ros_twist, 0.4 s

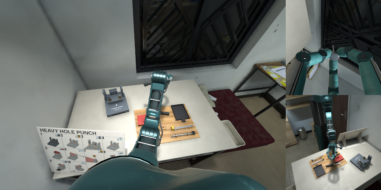R 538 -414 292, 60 -73 -33, 11 -33 94, 13, tips 0 -13 152, 15 8 152, -13 8 152. Base. Head -26 50. Camera 99 -34 775, 57 -29 -77, -44 -90 0

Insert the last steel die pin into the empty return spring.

twist: {linear: {x: 0.075, y: 0.017, z: 0.025}, angular: {x: -0.31, y: 0.28, z: 0.58}}
gripper: {position: 0.000}
thumb: {thumb_x: 0.000, thumb_y: -0.003, thumb_z: 0.000}
index: {index_x: 0.000, index_y: 0.000, index_z: 0.000}
middle: {middle_x: -0.001, middle_y: 0.004, middle_z: 0.001}
cmd_vel: {linear: {x: 0.000, y: 0.000}, angular: {z: 0.000}}
head: {pan: 0.00, tilt: 0.00}
